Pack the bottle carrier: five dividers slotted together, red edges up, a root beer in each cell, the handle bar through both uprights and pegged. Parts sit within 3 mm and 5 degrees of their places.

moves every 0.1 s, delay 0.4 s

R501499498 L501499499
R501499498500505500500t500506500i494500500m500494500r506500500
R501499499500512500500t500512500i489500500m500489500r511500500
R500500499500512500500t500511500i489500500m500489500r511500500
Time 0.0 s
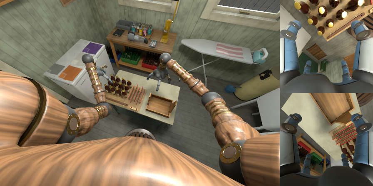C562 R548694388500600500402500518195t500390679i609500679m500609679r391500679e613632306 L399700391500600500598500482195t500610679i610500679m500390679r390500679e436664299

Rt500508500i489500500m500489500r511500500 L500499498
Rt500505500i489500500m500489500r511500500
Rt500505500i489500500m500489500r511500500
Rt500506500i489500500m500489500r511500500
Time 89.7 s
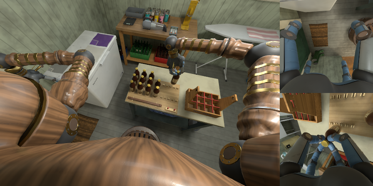C562 R588656382545589488457533584021t500480678i519500678m501521678r477502677e634563322 L317659343500600499589500546195t500610679i610500679m500390679r390500679e418600357

R546488480e525489470
R545491477e525491467
R544494473e524493465
R542498469i468503477m498464474r533496478e522493464
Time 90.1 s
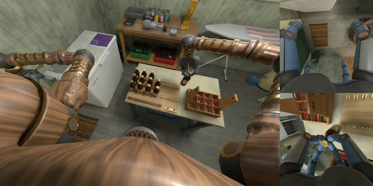C562 R610651375543590488457531585021t500480678i519500678m501521678r477501677e649557307 L316659343500600499589500546195t500610679i610500679m500390679r390500679e418599357

R540498467e521492462
R539500466e519496462
R539500466e517494461
R539499466e515495461
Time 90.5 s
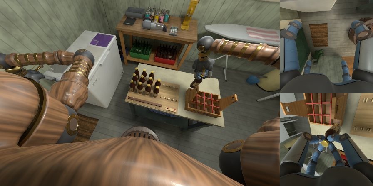C562 R630648365543590489457531585021t500480678i519500678m501521678r477501677e661553290 L316659343500600499589500546195t500610679i610500679m500390679r390500679e418599357

R538499466e513495461
R538500466e511492460
R538501466e509495461
R537503468e507497464
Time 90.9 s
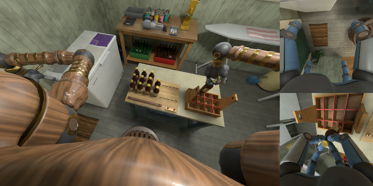C562 R647649351543590489457531585021t500480678i519500678m500521678r477501677e669551271 L316659343500600499589500546195t500610679i610500679m500390679r390500679e418598358

R533507471e505500469
R520512481e503505483
R508514492e501509498
R501508498e500505504
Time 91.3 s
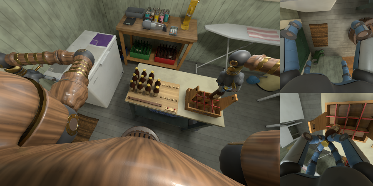C562 R663650338543590488457531585021t500480678i519500678m500521678r477501677e673549257 L316659343500600499589500546195t500610679i610500679m500390679r390500679e418599358

Rt501523485i469504478r533496479
R498497500
hold
R499499499
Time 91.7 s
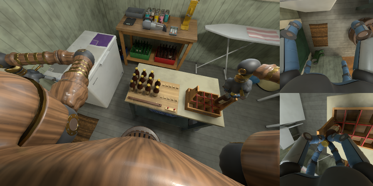C562 R673656330542590488457532585021t500480678i519500678m500521678r477501677e674551248 L316659344500600499589500546195t500610679i610500679m500390679r390500679e418599358

R502503499502500500500t501523486m498463474r533495479
R505508499503500500500t501523486
R504514498t501523485m498463473
R501519498t501523485
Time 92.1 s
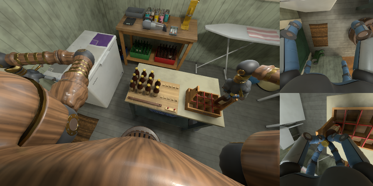C562 R673656330543590488457532585021t500480677i519500678m500521678r477501677e675550248 L316659343500600499589500546195t500610679i610500679m500390679r390500679e418599358

R499524499i468501477m500466477r534500478
R501532500
R503539501e500521509
R506544501i472508482m504475484r536508477
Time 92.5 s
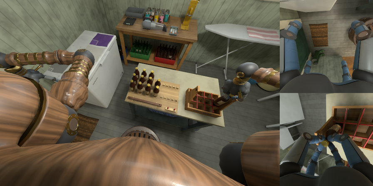C562 R675660331543590491457529585021t500479678i518499677m500520677r477499677e675554247 L316659344500600499589500546195t500610679i610500679m500390679r390500679e418599358

R509547501
R507501502i480515491m509485493r538506476 L506497502
Rt500533481r539504475
R508498502501499502500
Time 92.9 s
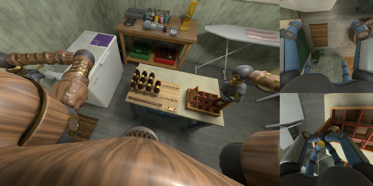C562 R675665332543590491458529586018t500470681i512487670m492508668r473491679e678559252 L318660345501600500589500546195t500610679i610500679m500390679r390500679e422599360

hold
Rt500531482i481513489m508482490r537497476
R501504496r536496476
hold
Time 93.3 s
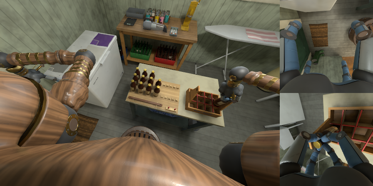C562 R674665331544589489459531586015t500471681i508484667m492505666r473497680e678558251 L318660345500600500589500546195t500610679i610500679m500390679r390500679e422599360

R501503496
L501498499
R501502498
hold
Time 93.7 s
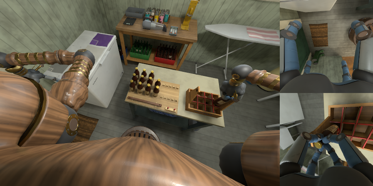C562 R673664331543590491458529586013t500474680i505492669m493507670r475505679e676557248 L317659344500600499589500546195t500610679i610500679m500390679r390500679e419599358

R501497498
R502488498
R503485499496500504500
R503490500493500508500t500521487i488505492m499479484r523493484
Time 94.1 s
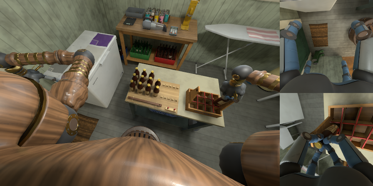C562 R673664331543590492457529586013t500475680i505494669m493507670r475506679e675556248 L316659344500600499589500546195t500610679i610500679m500390679r390500679e418599358

R503497501493501509500r519494487e499498510
R503499502495501507500t500499503i515504513m495505506r491493508
R502499501497500504500t500500503
R501500498499500502500t500502502i513504512m495503505r493493507
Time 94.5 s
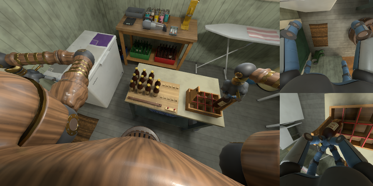C562 R673659331540591488456530585006t500483676i500496666m505509673r491507671e675554248 L316659343500600499589500546195t500610679i610500679m500390679r390500679e418599358

Rt500505500i505502506m498496501r498495504
Rt500506499i497500501m499494499r500495502
Rt500501499i497500500m499495499r499496502
R502503497t500494499i508500499m499507498r492495501
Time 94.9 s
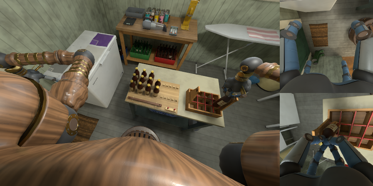C562 R674659332531593482453531583013t500482679i510499676m501515679r486505676e675554250 L316659343500600499589500546195t500610679i610500679m500390679r390500679e418599358

R501503498501500499500t500486499i514500499m499513498r485494501
R500503498502500497500t500479499i519500499m499517499r476494501
R499502498503499496500t500483500i519500501m500518501r471493502
R499502499503499496500t500491501i513500501r475493502
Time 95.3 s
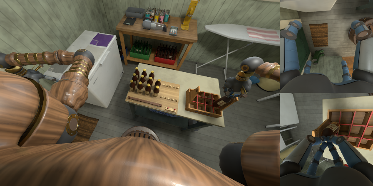C562 R674659332531593483453531583008t500485679i512500680m501513680r487505678e675554250 L316659343500600499589500546195t500610679i610500679m500390679r390500679e418599358

R498502500504499496500t500498500m500507500r483495500
R497502500503499496500t500501500r492498500
R498502500501500497500t500501500r507502501
R499502500500500498500r512504501
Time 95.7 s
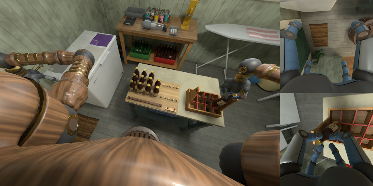C562 R673660332535593486454530583043t500466678i529500678m500529679r467501678e675554249 L316659343500600499589500546195t500610679i610500679m500390679r390500679e418599358

R500502500499500498500
R499503499499500497500r507502499
R499503499499500497500
R499502499
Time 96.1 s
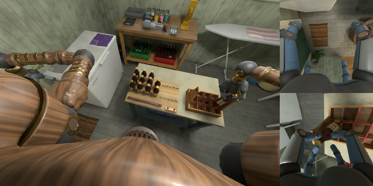C562 R673661333540591489455530584052t500464679i536500679m500536679r455497679e675555250 L316659343500600499589500546195t500610679i610500679m500390679r390500679e418599358

R499501499500500498500
R500501499500500498500
R500501499500500498500
hold
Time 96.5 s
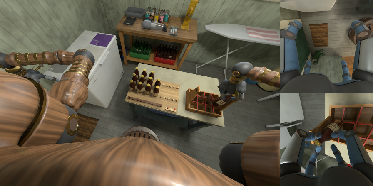C562 R673662333543589488456533584052t500464679i536500679m500536679r464500678e674555252 L316659343500600499589500546195t500610679i610500679m500390679r390500679e418599358

R501500498
R503500498499500499500
R504500498
R504501498500500499500
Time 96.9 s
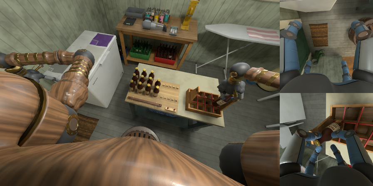C562 R673663333546588488457534584052t500464679i536500679m500536679r464500678e674556253 L316659343500600499589500546195t500610679i610500679m500390679r390500679e418599358

R503501498
R501500498
hold
R500499499
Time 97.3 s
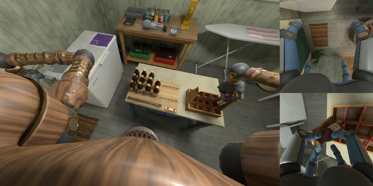C562 R675663333547587487457535583052t500464679i536500679m500536679r464500678e674556253 L316659343500600499589500546195t500610679i610500679m500390679r390500679e418599358

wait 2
R499499498
R498499497e499497505
R496498497e499497505
R495498496
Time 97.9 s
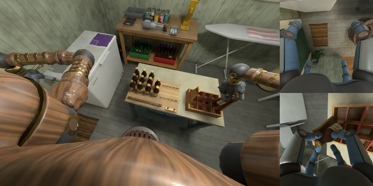C562 R675664332547587487457535583052t500464679i536500679m500536679r464500678e674556253 L316659343500600499589500546195t500610679i610500679m500390679r390500679e418599358

R495498495
R496497496r500499501
R495498496
R495498495
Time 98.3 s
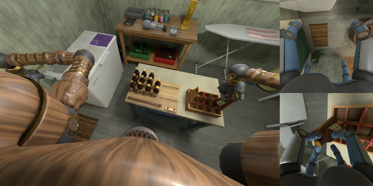C562 R674664331547587487457535583052t500464679i536500679m500536679r464500678e674555253 L316660343500600499589500546195t500610679i610500679m500390679r390500679e418599358

R495498495r501499500
R496498496
R496498496r501499499
R496498496r501499499
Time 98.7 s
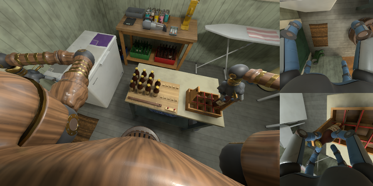C562 R672663330547587487457535583052t500464679i536500679m500536679r463500680e674554252 L316659343500600499589500546195t500610679i610500679m500390679r390500679e418599358

R497498496
R498497496r500501500
R500497496r500501500
R501496497
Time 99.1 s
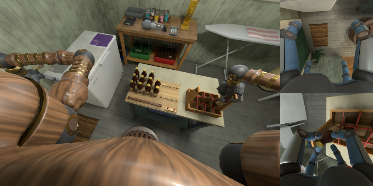C562 R670662328547587487457535583052t500464679i536500679m500536679r464500679e675554251 L316659343500600499589500546195t500610679i610500679m500390679r390500679e418599358

R501497498
hold
hold
hold
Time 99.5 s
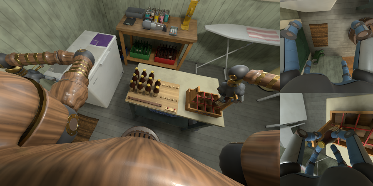C562 R670661327547587487457535583052t500464679i536500679m500536679r465500679e675553250 L316659343500600499589500546195t500610679i610500679m500390679r390500679e418599358

hold
hold
R500499498
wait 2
Ri498500499
Rt500505500i494500499m500495500r505500500
hold
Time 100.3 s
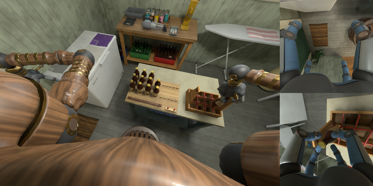C562 R670661327547587487457535583052t500464679i536500679m500536679r465500679e675553250 L316659343500600499589500546195t500610679i610500679m500390679r390500679e418599358

Rt500505500m500495500
Rt500505500i496500500m500495500r505500500
Rt500505500i496500500m500495500r505500500
Rt500505500i496500500m500495500r505500500
Rt500505500i496500500m500495500r505500500
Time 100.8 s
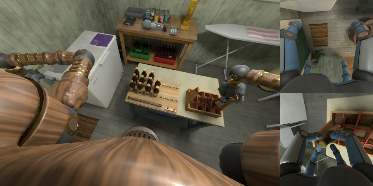C562 R670661327547587487457535583043t500469679i531500678m500531679r469500679e675553250 L316659343500600499589500546195t500610679i610500679m500390679r390500679e418599358

Rt500505500i496500500m500495500r505500500
Rt500505500i496500501m500500499r500500499
Rt500500499i496500500
Rt500499499i495500500m500500499
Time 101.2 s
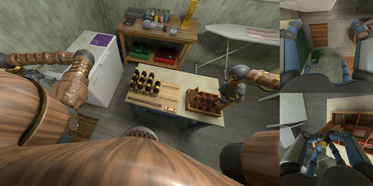C562 R670661327547587487457535583031t500475679i526500678m500526679r473500679e675553250 L316659343500600499589500546195t500610679i610500679m500390679r390500679e418599358

R500500499i494500500
Ri495500500m500501500
Rt500505498i493501496m500493497r508500497
Rt500506497i493501495m500492496r510500496
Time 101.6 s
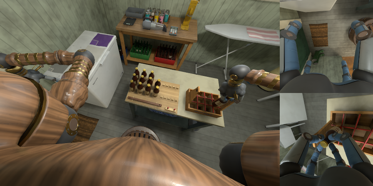C562 R670661327547587487457535583030t500477679i522500679m500526679r473500679e675553250 L316659343500600499589500546195t500610679i610500679m500390679r390500679e418599358

Rt500506497i492501494m500492496r511500495
Rt500506497m500492497r511500495
R501499499t500507497i493501496m500492497r512499494
R501498499i492501496m500492496r513499493
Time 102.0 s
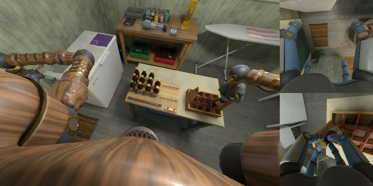C562 R670661327547587487457535583027t500478678i518499678m500524677r473500679e675553250 L316659343500600499589500546195t500610679i610500679m500390679r390500679e418599358

R501498499t500508496m500491496r514499493
R501497500t500509495i491500495m499489495r515499493
R501497500t500510495i489500494r516499492
R501497499t500510494i488500493m498489494r517498491
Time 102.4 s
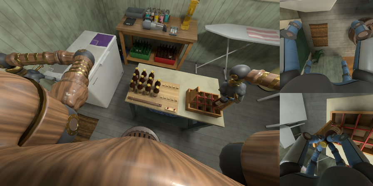C562 R670661327547588487457535583025t500478678i517499677m500523677r473501678e675553250 L316659343500600499589500546195t500610679i610500679m500390679r390500679e418599358

R501496499t500510494i487500493m498488494r517496491
Rt500511494i486500492m498487493r518496490
R499497499500500499500t500512494i485500492m498486493r519496490
Rt500512493i484500491m498485492r521496489
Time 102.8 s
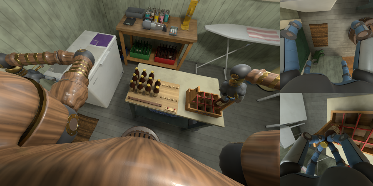C562 R671660327547588487457535583022t500480677i517499677m501521676r475502678e675553249 L316659343500600499589500546195t500610679i610500679m500390679r390500679e418599358

Rt500513492i483500490m498484491r522495488
R501495500500500501500t500514492m498483490r523495487
R503490501501500504500i482501489m498482490r524495487
R506490502502500505500t500515491i481501488m497481489r525494486
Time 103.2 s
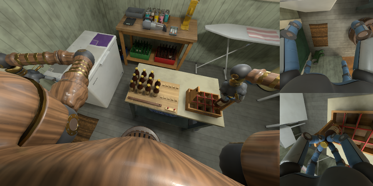C562 R671660327547587487457535583022t500480677i516499677m501521676r475502678e675552250 L316659343500600499589500546195t500610679i610500679m500390679r390500679e418599358

R509493503502500504500t500516490i480501487m497480488r526494485
R508497502501500503500t500517490i479501486m497479487r527494484
hold
Rt500518489i477500485m497477486r529494482
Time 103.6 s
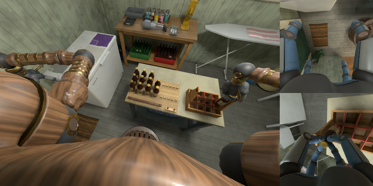C562 R673658328543589488456532584021t500480677i516499677m501521676r475502678e675551247 L316659343500600499589500546195t500610679i610500679m500390679r390500679e418599358

R499498500501500499500
Rt500520488i476501484m497475485r531494481
Rt500521487i475501483m497475484r532494480
R500503498t500521486i474501482m497474483r533494478
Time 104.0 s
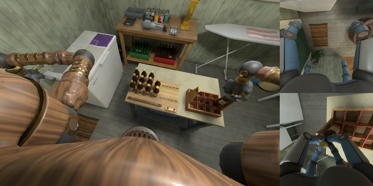C562 R675657329540591489455530584021t500480677i516499676m500521676r475502678e675552245 L316659343500600499589500546195t500610679i610500679m500390679r390500679e418599358

R500510497501500500500t500522486i473501482m497473482r534493478e500506503
R501516497e500510504
R501518498501500500500e500514505
R500519498e500514506
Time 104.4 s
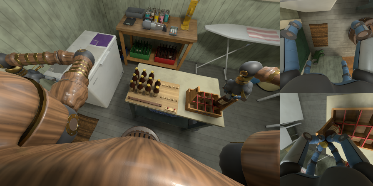C562 R675658329540591489455530584021t500480677i516499676m500520676r475501678e675552245 L316659343500600499589500546195t500610679i610500679m500390679r390500679e418599358

R500520498r535493477e500515506
R500520498e500514508
R500520498
R500518499t500523485
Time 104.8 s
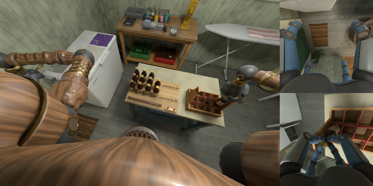C562 R675667329539592491455528584020t500480677i515499676m500520676r475501678e675557245 L316659343500600499589500546195t500610679i610500679m500390679r390500679e418599358

R500516498
R500509498
R500502498
Rr535492477
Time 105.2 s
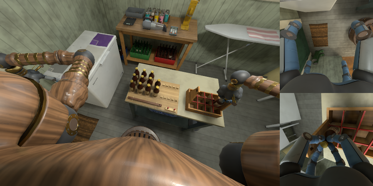C562 R675676329539591491454528584020t500480677i515499676m500520676r475501678e675563247 L316659343500600499589500546195t500610679i610500679m500390679r390500679e418599358

hold
Rt500522486i475502484m497475484r534494478
R500503498t500511494i488501493m499487493r517496491
Rt500499500i499500500m500500501r501500500
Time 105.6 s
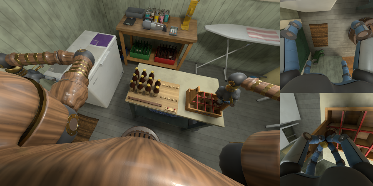C562 R675678329540591491454528584020t500480677i515499676m500520676r475501678e675565247 L316660343500600499589500546195t500610679i610500679m500390679r390500679e418599358

R500503498500500501500i501500500m500501500r499500500
Rt500499500i502500500m500502500r499500500
Rt500499499i502500499m500502499r499500499
Rt500497500i504500500m500504500r497499500
Rt500493500i512501501m500508501r494498500
Rt500493501i513501502m500508502r492498501
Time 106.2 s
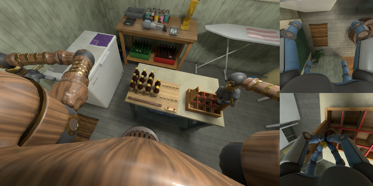C562 R675678329539592491454528584024t500478678i517498676m500522676r473502678e676565247 L316660344500600499589500546195t500610679i610500679m500390679r390500679e418599358

Rt500495501i509501502m500505502r490497502
Rt500498501m500502502r490497503
R501499499500501500500r489496503
Rr489496503
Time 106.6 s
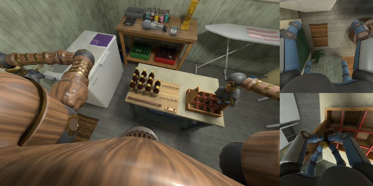C562 R675679329539592491454528584037t500471678i526499677m500528677r472502677e675565247 L316659343500600499589500546195t500610679i610500679m500390679r390500679e418599358

Rr489496503
Rr489495503
R499492499r489495503
R494482501r489495503
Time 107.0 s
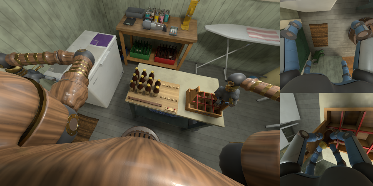C562 R675679329539591491454528584042t500469679i530499678m500531679r469502677e675565247 L316659343500600499589500546195t500610679i610500679m500390679r390500679e418599358

R484472503500501502500e500485505
R473465505501500505500r500499500e500481503 Le502501500
R465464507502500508500i501501501r508502499e500484502 Le502501500
R460466507502501510500r511503498e500489500
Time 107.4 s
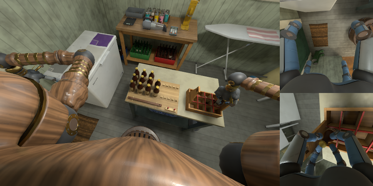C562 R674677329540591491454528584042t500469679i530499678m500531679r463500679e675565247 L316659343500600499589500546195t500610679i610500679m500390679r390500679e418599358

R458468508502500511500e500492501
R459468508502500511500e499493504
R458472509502500511500e499497507
R454478509502500512500e499503509
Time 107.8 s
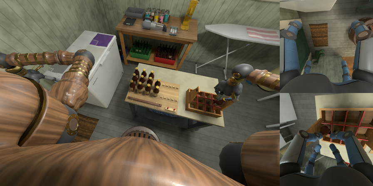C562 R659661332530595493452521585042t500469679i531500679m500531679r465499680e675556247 L316659343500600499589500546195t500610679i610500679m500390679r390500679e418599358

R451485510503500512500e499507511
R449493510503500512500e499513514
R449498510503500511500
R449503510502500511500
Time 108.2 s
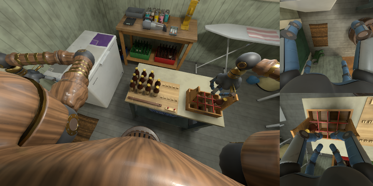C562 R640649336514599496450510586042t500469679i531500679m500531679r469500679e675554248 L316659344500600499589500546195t500610679i610500679m500390679r390500679e418599358

R449505510502500511500e497525519
R450506510503500511500e496524518
R450509509503500511500e495526518
R451511509503500511500e494527518
